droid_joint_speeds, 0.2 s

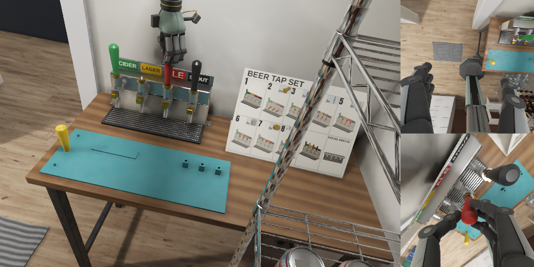R joints 103 34 -122 62 -73 21 -105, 651 -363 286, 0 0 -100, -73 -68 0, 26, tips 0 -19 144, 23 13 144, 0 25 147, -23 12 144. L joints 143 19 -128 93 -72 48 -115, 537 144 543, 0 0 -100, 0 -100 0, 126, tips 0 76 145, 23 -74 147, 0 -74 147, -23 -74 147. Torso joints 898. Base. Camera -111 -552 671, 75 5 -66, 17 -98 12

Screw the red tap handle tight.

[-0.12, 0.02, 0.24, -0.14, -0.17, -0.12, 1.81, 0.91, 0.000, 0.000, 0.000, 0.000, 0.000, 0.000, 0.000, 0.000, 0.000, 0.000, 0.000, 0.000, 0.00, 0.00, 0.00, 0.00, 0.00, 0.00, 0.00, 0.00, 0.000, 0.000, 0.000, 0.000, 0.000, 0.000, 0.000, 0.000, 0.000, 0.000, 0.000, 0.000, -0.001, 0.000, 0.000, 0.00]
